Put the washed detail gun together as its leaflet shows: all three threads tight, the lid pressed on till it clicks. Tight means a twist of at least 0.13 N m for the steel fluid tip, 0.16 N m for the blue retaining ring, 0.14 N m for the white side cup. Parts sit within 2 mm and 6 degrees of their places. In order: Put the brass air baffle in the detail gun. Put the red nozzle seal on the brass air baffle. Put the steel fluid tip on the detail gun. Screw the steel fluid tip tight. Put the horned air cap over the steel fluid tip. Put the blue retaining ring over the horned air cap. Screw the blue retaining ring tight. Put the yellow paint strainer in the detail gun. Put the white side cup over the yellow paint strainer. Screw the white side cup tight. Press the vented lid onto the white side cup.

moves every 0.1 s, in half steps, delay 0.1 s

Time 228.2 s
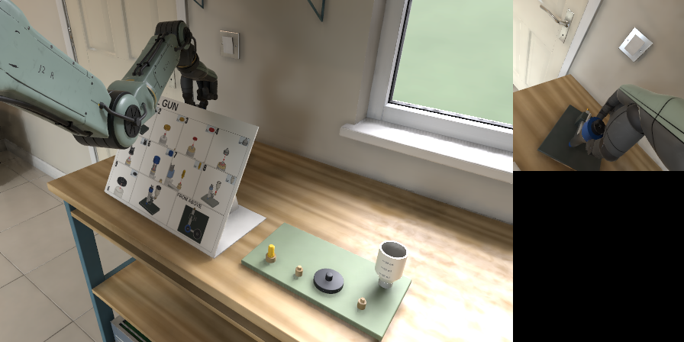C529 R457600513501600501539499592030t519522649i520588650m508554583r487551574e434564401

Rt483504500i517496500
Rt479509500i519492500
Rt484510500i514490500
Rt494510499i505491499
Rt503510500i498491499
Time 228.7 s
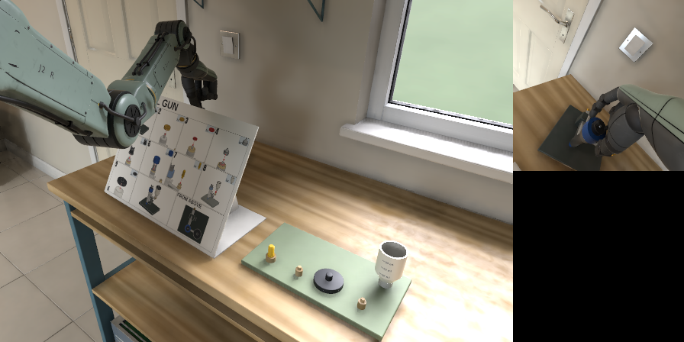C529 R457600513501600501539499592019t495529649i543580650m508554583r487551574e434564401

Rt507510500i495491499
Rt507505500i495494499
Rt508503500i495495498
Rt509502500i494496498
Rt510502500i492497498
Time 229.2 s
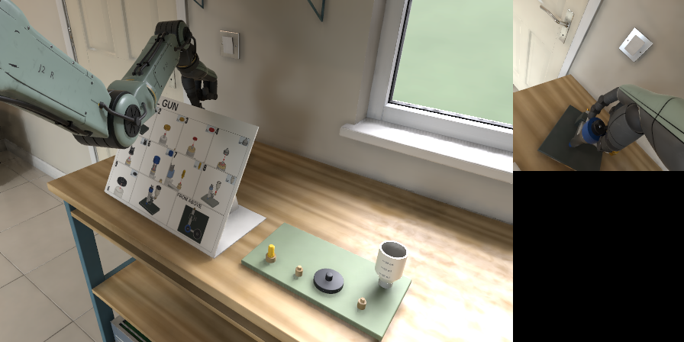C529 R458600513501600501539499592013t498534648i541577650m508554583r487551574e434564401

Rt512502500i490498499
Rt513502499i489497498
Rt514504499i490496499
Rt513505499i491494499
Rt511507499i494494499
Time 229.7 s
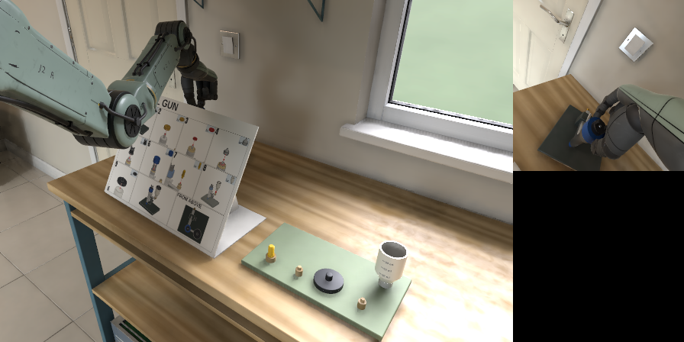C529 R458600513501600501539499592025t512525649i526584650m508554583r487551574e434564401

Rt505499500i496501500
Rt502497499i498504499
Rt501496499i500505499
Rt495498500i505503500
Rt486501500i514499500
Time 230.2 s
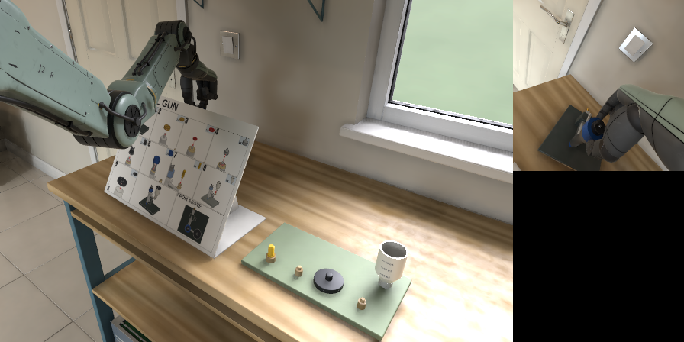C529 R457600513501600501539499592031t518521648i521589649m508554583r487551574e434564401

Rt480507500i520493500
Rt482510500i518490500
Rt491510500i509491500
Rt500510500i500491500
Rt506510500i495491499
